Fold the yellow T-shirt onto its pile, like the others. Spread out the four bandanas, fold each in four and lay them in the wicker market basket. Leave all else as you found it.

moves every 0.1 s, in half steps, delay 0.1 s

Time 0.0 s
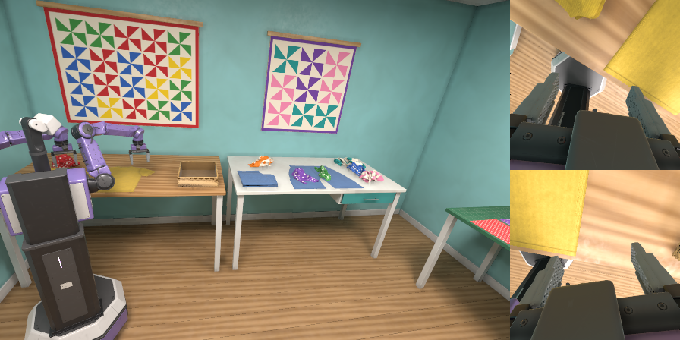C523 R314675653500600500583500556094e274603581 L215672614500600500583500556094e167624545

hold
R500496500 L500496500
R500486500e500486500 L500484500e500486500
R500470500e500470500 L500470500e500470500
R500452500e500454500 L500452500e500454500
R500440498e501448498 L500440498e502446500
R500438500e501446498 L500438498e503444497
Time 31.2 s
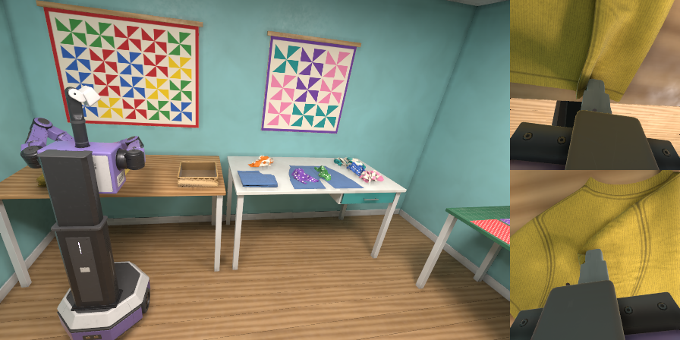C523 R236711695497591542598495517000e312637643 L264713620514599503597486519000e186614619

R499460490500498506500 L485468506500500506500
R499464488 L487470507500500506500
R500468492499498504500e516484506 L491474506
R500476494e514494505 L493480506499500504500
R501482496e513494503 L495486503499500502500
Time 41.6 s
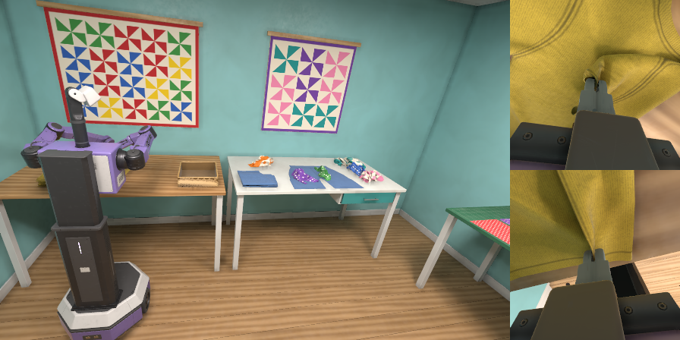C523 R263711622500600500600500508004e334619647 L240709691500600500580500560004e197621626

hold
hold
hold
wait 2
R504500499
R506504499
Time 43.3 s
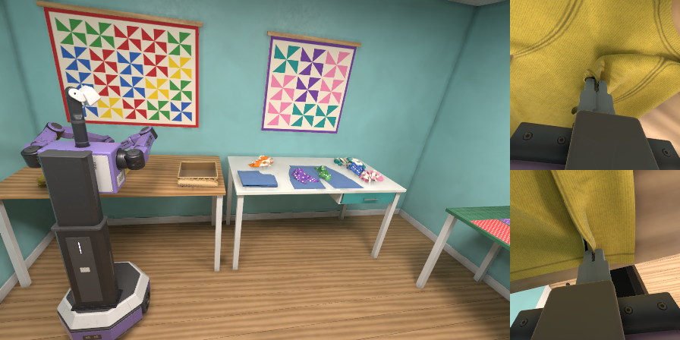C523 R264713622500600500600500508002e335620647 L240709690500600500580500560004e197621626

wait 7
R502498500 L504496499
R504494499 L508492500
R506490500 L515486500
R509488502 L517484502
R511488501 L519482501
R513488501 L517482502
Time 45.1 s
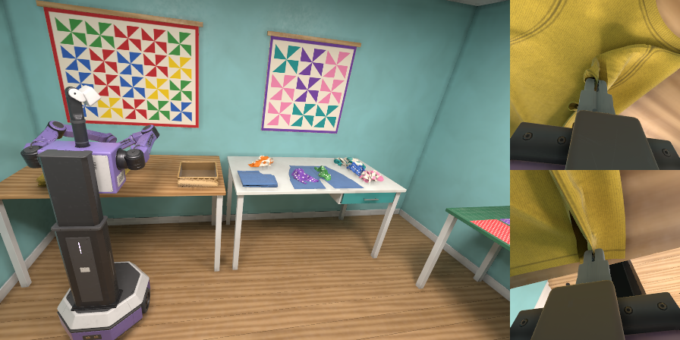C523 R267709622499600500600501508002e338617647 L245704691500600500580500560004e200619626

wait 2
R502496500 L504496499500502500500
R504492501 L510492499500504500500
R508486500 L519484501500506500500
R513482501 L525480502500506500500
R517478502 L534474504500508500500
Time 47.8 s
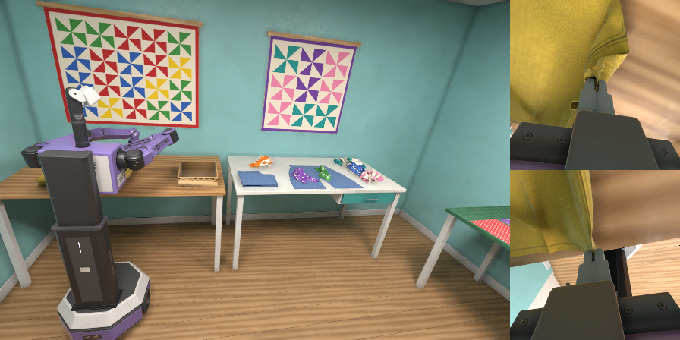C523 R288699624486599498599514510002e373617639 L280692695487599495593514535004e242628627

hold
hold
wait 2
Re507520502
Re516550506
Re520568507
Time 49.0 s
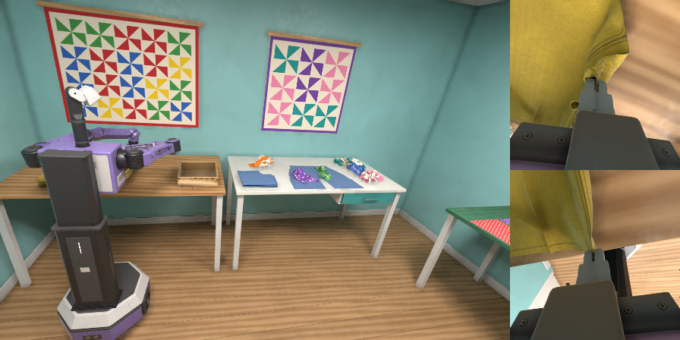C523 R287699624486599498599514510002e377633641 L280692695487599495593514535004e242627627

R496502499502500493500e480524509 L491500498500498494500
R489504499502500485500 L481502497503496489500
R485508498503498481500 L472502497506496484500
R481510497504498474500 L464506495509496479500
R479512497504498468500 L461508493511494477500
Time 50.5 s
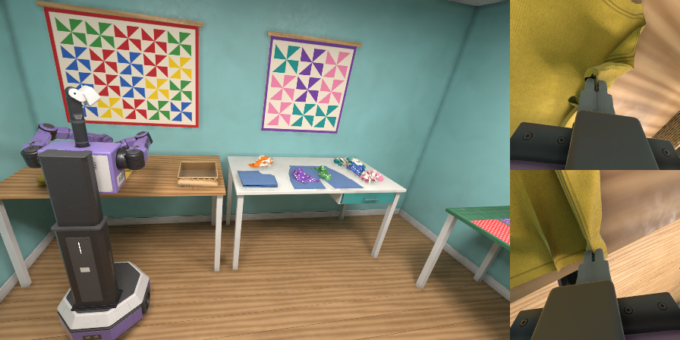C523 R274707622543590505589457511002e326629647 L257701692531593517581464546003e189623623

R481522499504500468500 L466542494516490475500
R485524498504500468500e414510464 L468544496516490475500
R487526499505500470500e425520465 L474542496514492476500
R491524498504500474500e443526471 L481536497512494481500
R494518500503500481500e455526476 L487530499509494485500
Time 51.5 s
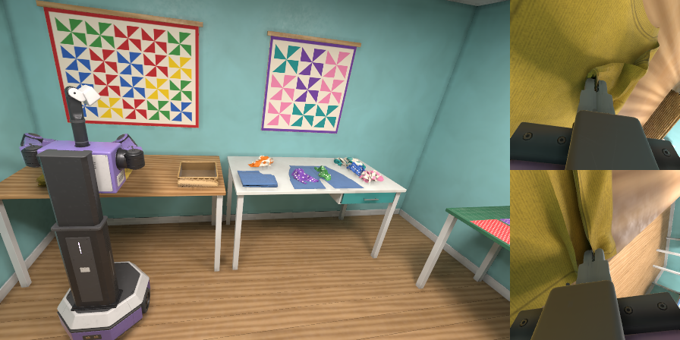C523 R269714622570571509570429508002e301633637 L248715691551579535565439545003e172637613

hold
L500500500
hold
L496500501
R500500498 L492500500
R498500499 L485500498
R496500499 L481500497
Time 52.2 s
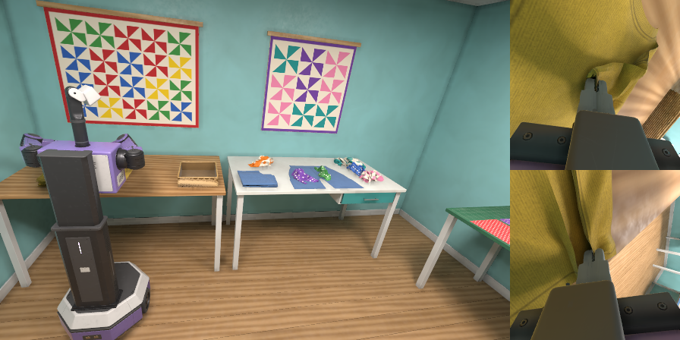C523 R269714622570571509570429508002e301633637 L247714691551579535564438545003e171637612

R496500499 L479498497
R496500499 L477498498
L479500497
R498500499 L483500496
hold
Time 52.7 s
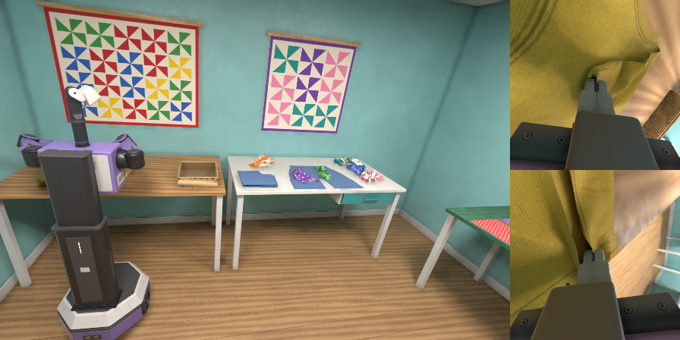C523 R269714622570571509570429508002e300633636 L243714690551579535564438545003e169637610

hold
R500500500
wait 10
R500498500500500500514 L500496500500500500512
R500494500 L500494500
L500492500
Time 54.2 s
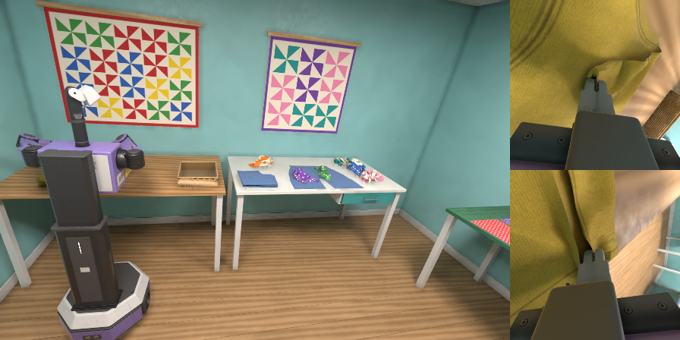C523 R268714621570571509570429508002e300633636 L242714690551579535564438545006e168637609

R500494500 L500494500
hold
hold
hold
R500492500499500504500 L498492499
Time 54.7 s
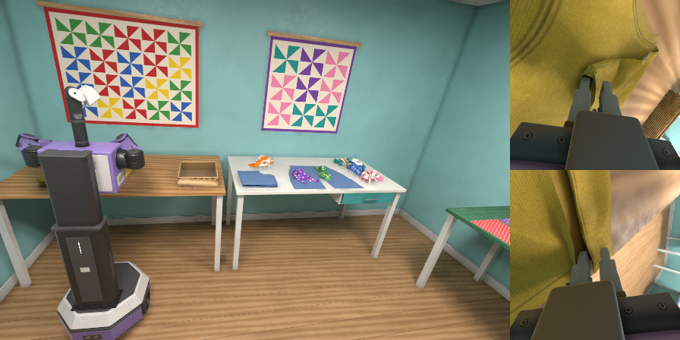C523 R268713621570571509570429508016e300632636 L242713690551579535564438545015e168637609

R496484499498500509500 L495484495
R491472498496500517500 L490472492
R487466497496500524503e539486523 L485466489499500502504
R477464498496500532500e548490527 L474460488494498508500
R466466496495500536504e550498526 L462458489489498515500
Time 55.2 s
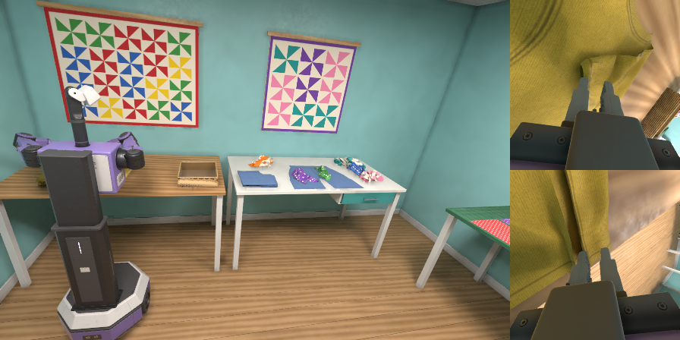C523 R266708621562578507578438510019e304630639 L239708689550579535565439545019e166635607

R452470498495500538500e540504521 L446456491483498523500
R439472497494500541500e529512515 L434458490478498528504
R427476498494500541500e517520510 L423462491477498533500
R419480498494500541505e515528509 L417468490475496533500
R415486497496500540500e503536503 L415476489476496535500
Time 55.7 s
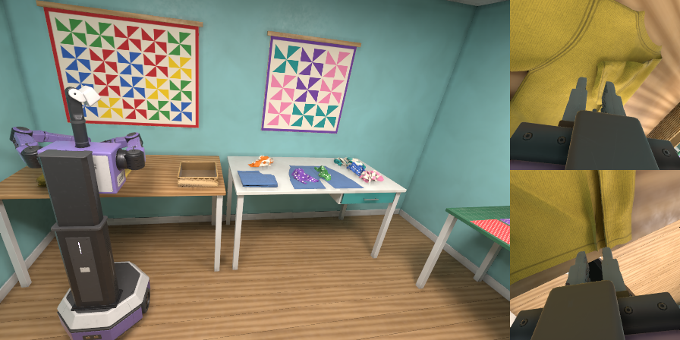C523 R252702621533594503594467512026e313632643 L225699686532592523574461554023e166624605

R412492494496500542500e500540502 L414482487475496533500e521456509
R410500488496500542500e500546500 L417496482475498533500
R412506485494500543500e495548497 L420506479477498531503
R419514481495500538500e492552494 L432518478480498528500
R428516483496500532500e492548492 L443522479483498523500
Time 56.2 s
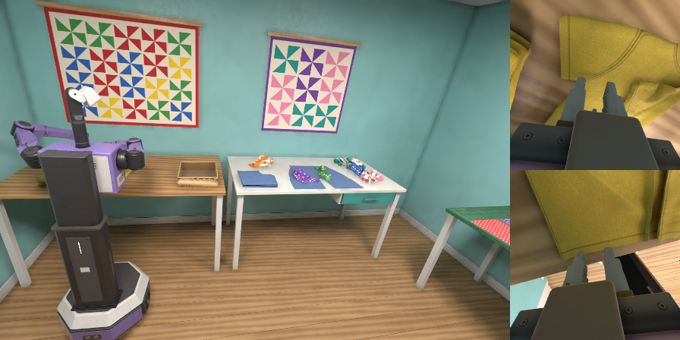C523 R235701619505600500599495512026e312640643 L208698683511599508579487560026e169617606

R445518485498500523500 L456522482488498518500
R460514489498500517500 L467518486491498513500
R477510491499500511500 L482510492
hold
hold
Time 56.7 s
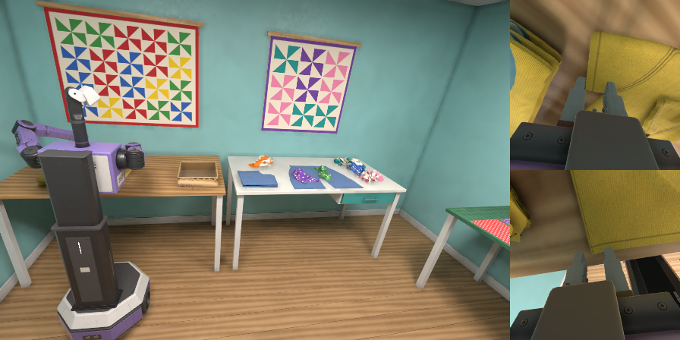C523 R225704616490600498599510512026e310647642 L200701680500600500579500562026e170616607

hold
R498504500 L499506502
R496508501501500496500 L497514503498498500500
R496516499502500493500 L493524504498496500500
R494522501503498489500 L489532505
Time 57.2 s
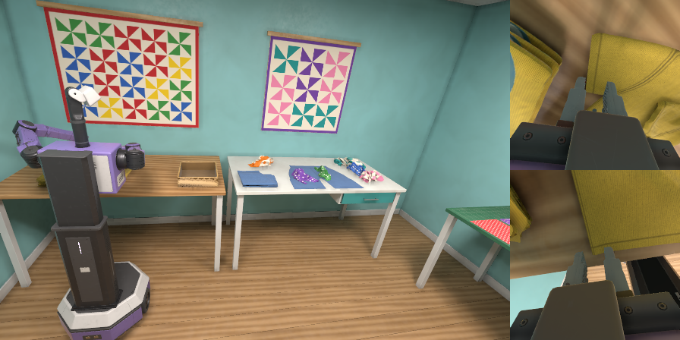C523 R224705616491600498599509512026e310647641 L200703680500600500578500562026e171616608

R496532499503498487500e475512484 L489542505500494500500
R496540501503498487500 L491550504500494500500
R498542499 L496550501
R500540500 L498544500
R500530500 L500534500
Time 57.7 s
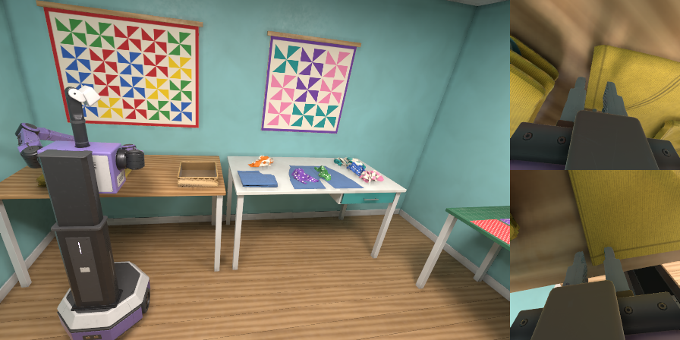C523 R223713616500600500599500513026e305649638 L198713681500600499576501565026e171621610

R502522500500500500500 L500524500
R502514500 L500514500
hold
hold
hold
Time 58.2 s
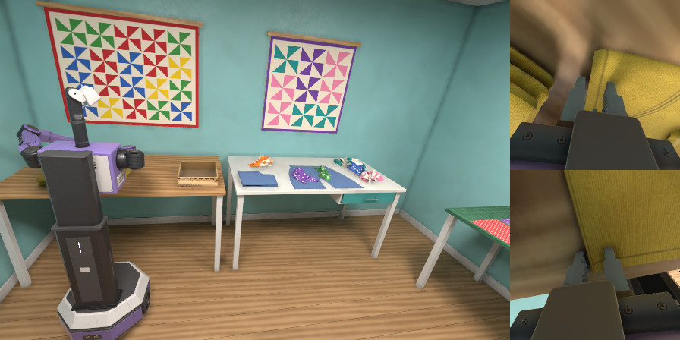C523 R223717616500600500599500513026e304651637 L198717681500600499576501565026e172624611

hold
R500502500 L502502500
R500504500 L500504500
R500506500 L500506500
R500506500 L500504500
R500508500 L500504500
hold
R500506500 L500506500
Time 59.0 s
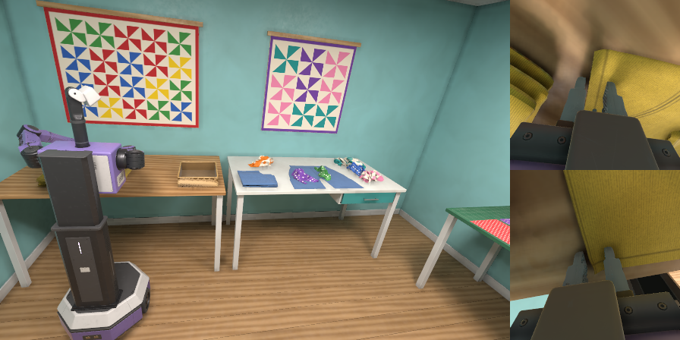C523 R223717616500600500599500513026e304651637 L198717681500600500576500565026e172624611

R500506502500500500496 L500506500500498500496
R502506501
R504504501500500500494 L502506501498500500494
R504506501500500500494
R504506501500500500493 L503506503498500500497
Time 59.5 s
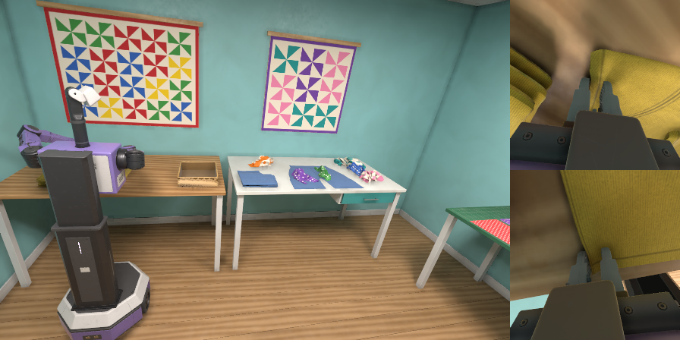C523 R224717616500600500599500514016e304651637 L198717681500600500576500565017e172624611

R505506503 L505506503
R505506503500500500494 L505506503500500500493
R509506502500500500494 L508506506500500500493
R511506503 L508506506500500500495
L508506506
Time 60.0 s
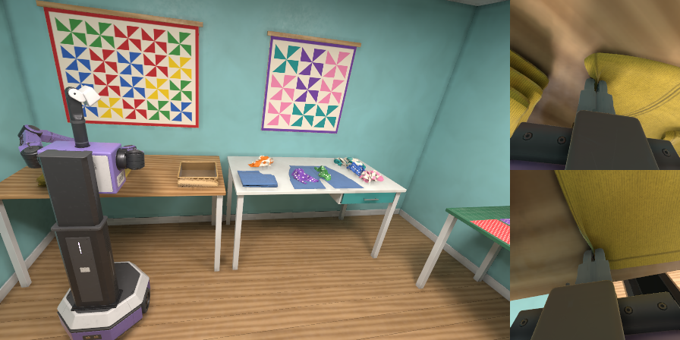C523 R225717616500600501599500514003e305651638 L199717682500600500576500565002e173624612

R507506502
L502508501
R502508501
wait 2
R502504501499500502500 L500500502498504500500
R502498501 L502490501497506503500
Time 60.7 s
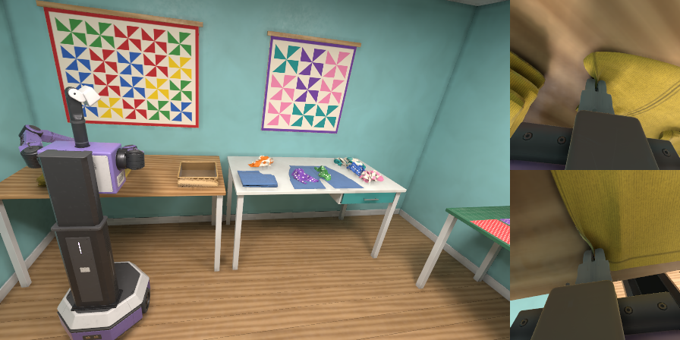C523 R226717616500600501599500514003e306651639 L200717683500600500576500565002e173625613

R503492503498500507500 L505476503495510505500
R504484501498500509500 L509462502494514508500
R508476500497500513500 L515450500494520508500
R510470499498500517500 L521442501492524510500
R513468503496500517500e549504521 L528440503493526512500
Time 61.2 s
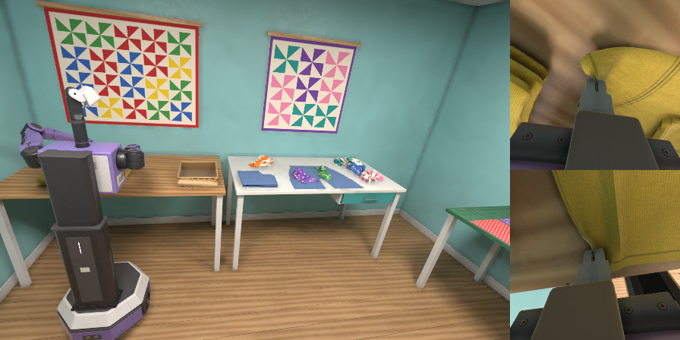C523 R227714617493600499599507513002e310650641 L202711683495600497582506557002e176621614

R517470502496500517500 L533442506493524512500
R519474503498500515500 L539446507493524512500
R521476503498500515500 L545452505493524512500
R523478502498500517500 L551458506495524512500
R526480504498500517500 L555464507495524512500
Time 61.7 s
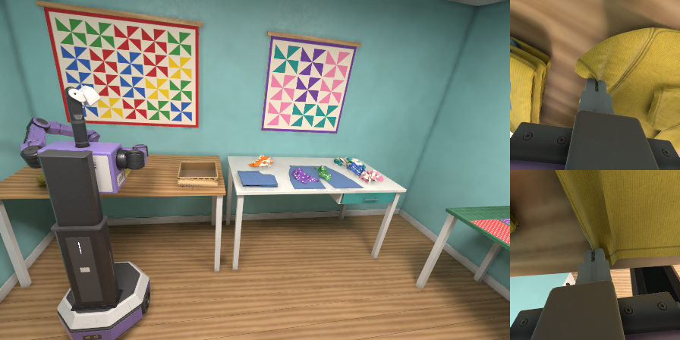C523 R231708617480598497597520513002e320650645 L210698684485599493590516540002e184614617

R528484503498500517500e558516510 L558468508495522512500
R528486503498500515500 L560470508495522512500
R530488503498500515500 L560474508497522511500
R530488505498500515500 L562478507497522511500
R530492505498500515500 L562486509499522511500
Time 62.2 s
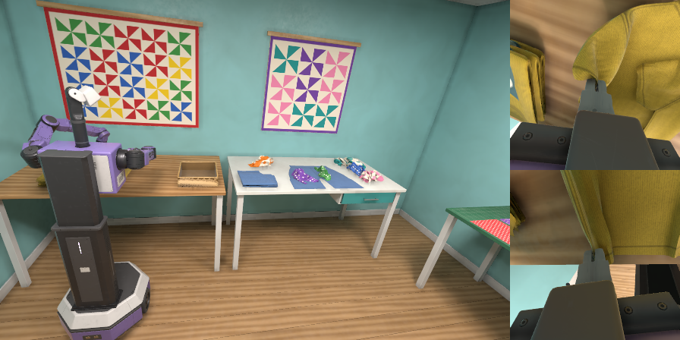C523 R237704618468595496594532513002e333653647 L222692686475597493594526524002e195610621

R530496505498500515500 L564492509499524513500
R530500505498500515500e560526493 L564500509499524513500
R530502503498500515500 L566504508499524513500
R532504502496500516500 L564510509499522513500
R532506502498500515500 L564514509499522513500
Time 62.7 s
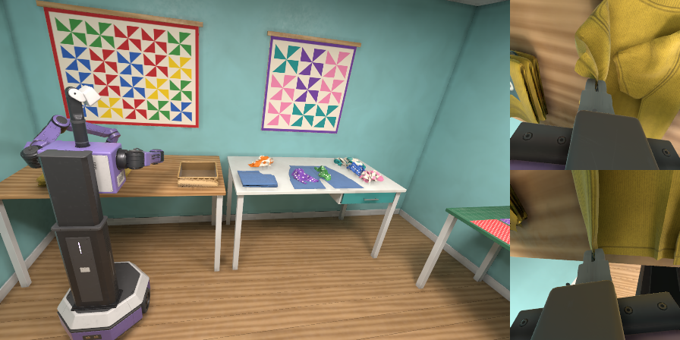C523 R243704619457590494589543512002e346657647 L237691688466594497594535507002e209609625

R530508505498500515500 L562518507499524513500
R530510503498500517500 L562520507501526512500
R528512503496500517500 L558526508501526512500
R525516502496500517500e562532470 L555534507501524512500
R524520504498500517500 L549542506503524514500
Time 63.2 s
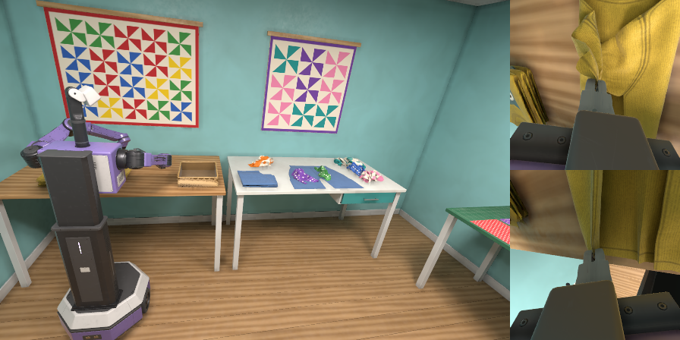C523 R250706620446584492583555511002e360662643 L250695689457590504589544490002e223613627

R519526503498500517500 L543548506503526514500
R517528502499500519500 L534554504503528514500
R513530501499500519500 L528558503503526514500
R511528501498500517500 L521554501505524511500
R506524500497500513500 L515548500504520509500
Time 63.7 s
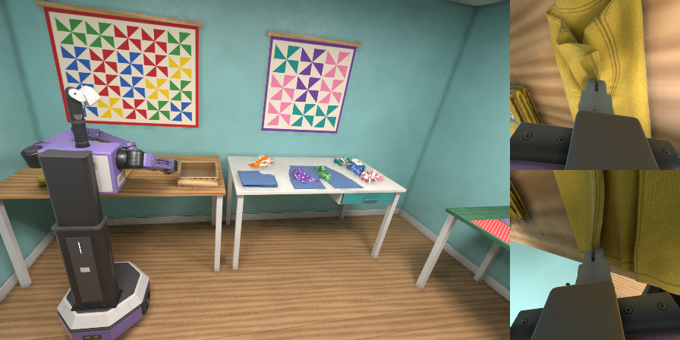C523 R254712620435575491575566510002e372668635 L259707690449585515581553474002e233621628

R504518501499500511500 L506536500504516507500
R500514500 L502528500501512506500
R500508500499500504500 L500516500
hold
hold
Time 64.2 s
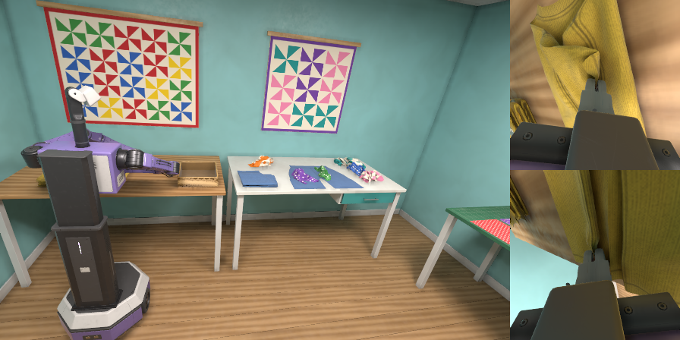C523 R255715621430571490570571510002e377671631 L260713691447582522575557467002e237626628

hold
R504498501 L504498499
R509498502 L508496498
R513496503 L510496498
R515496502 L510496498
L506496499
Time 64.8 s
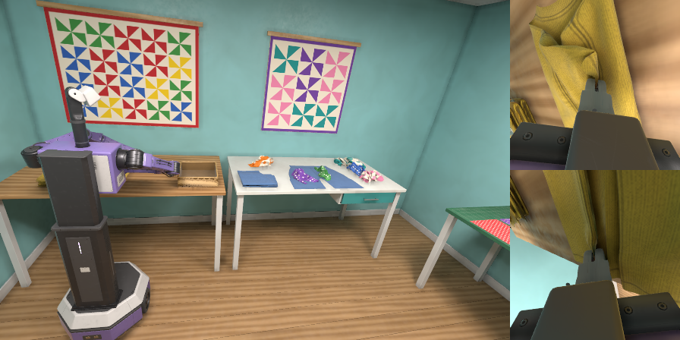C523 R256715621430571490570571510002e379669631 L261713690447582522575557467002e238626628

hold
hold
hold
L500500500
R500500500500500500512 L500500500500500500513
R500498500 L500498500
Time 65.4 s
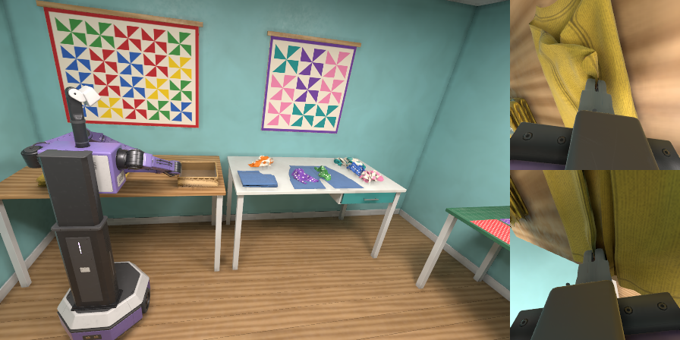C523 R257714621430571490570571510002e379669630 L262713690447582522575557467002e238626628

R500496500 L500496500
R500496500 L500494500
R500496500
R500496500 L500496500
hold
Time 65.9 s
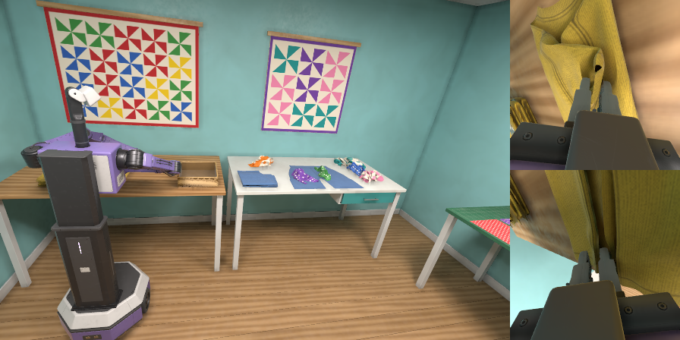C523 R257714621430571490570571509014e379669631 L262712690447582522575557467015e238625628

hold
hold
R506494500e507502494 L511494493
R513486503500500500504 L522488488500500500503e506498499
R526474504 L537478482e514496497
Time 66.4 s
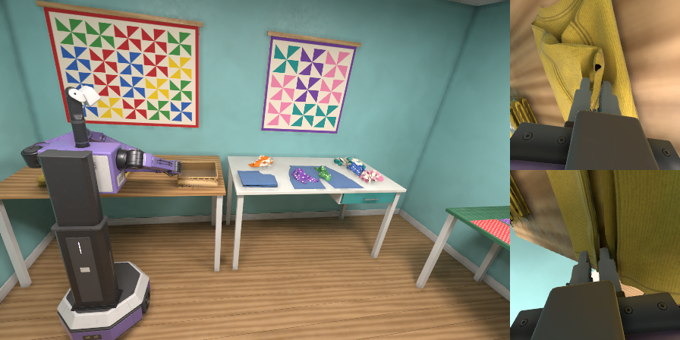C523 R258712621430571490570570509018e380668630 L263711689447582522575557467018e238625628

R539466507501498496503 L538470480500496498503e513490495
R552464511505494486500 L525464483500484492500e501486498
R562466517506488476503 L505460486498472486503
R566470523509484469500 L483462492498464482500
R567474528508482467503 L471466491497460480503
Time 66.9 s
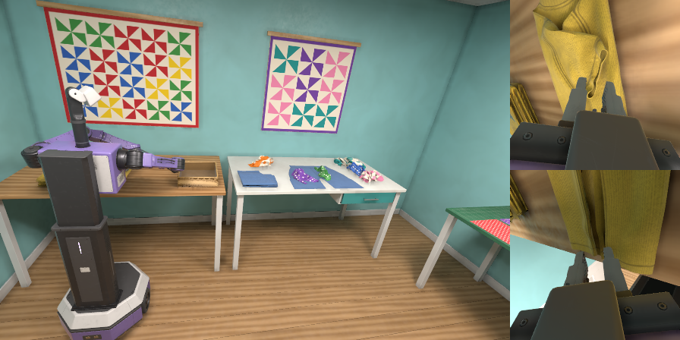C523 R268706624437577489576564514024e386661629 L268704686450585516581553475024e239622627

R566478533508482467500 L465468490497460480500
R563480536508482467500e502458510 L462470489497460480500
R557482539508482465500 L462474489497460480500
R551484539510480466503 L461478491497460480503
R541484541512476474500 L461482493498460482500
